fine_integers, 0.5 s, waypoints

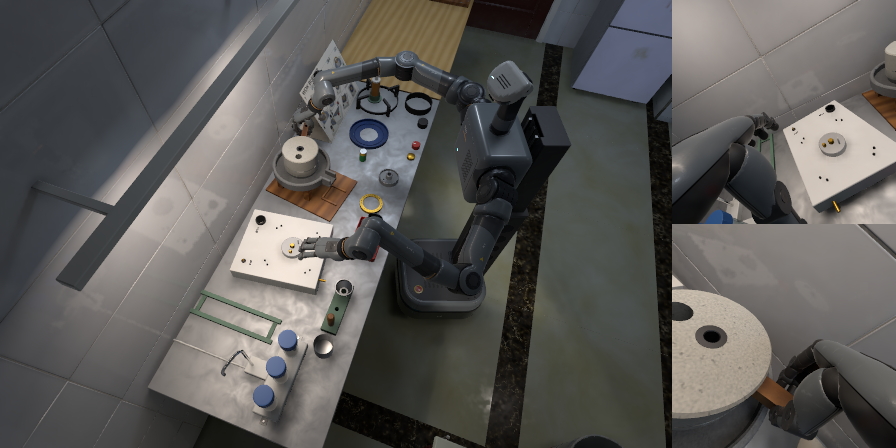R 731 -275 1032, -6 1 -100, 99 -11 -6, 18, tips 17 29 123, 25 63 125, 6 63 124, -14 42 56. L 620 373 1144, 3 -17 -99, -98 19 -6, 96, tips 17 34 108, 31 -126 109, 6 -127 111, -20 -127 107. Base. Camera 590 980 2293, 0 -53 -85, -100 0 0
73141,-27454,103202,-23033,-20647,622,1837,1682,2857,12322,2500,6344,12464,560,6346,12411,-1353,4246,5621,61968,37263,114362,19304,-23584,2260,9600,1712,3359,10846,3140,-12643,10945,560,-12717,11116,-2008,-12678,10717,0,0,0

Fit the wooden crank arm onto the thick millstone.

73256,-26205,103249,-23013,-20664,621,346,1938,5072,11619,2401,4963,11982,560,5291,11959,-1342,4250,5613,61940,37266,114353,19304,-23585,2267,9600,1723,3364,10836,3093,-12676,10958,560,-12734,11109,-2008,-12680,10712,0,0,1
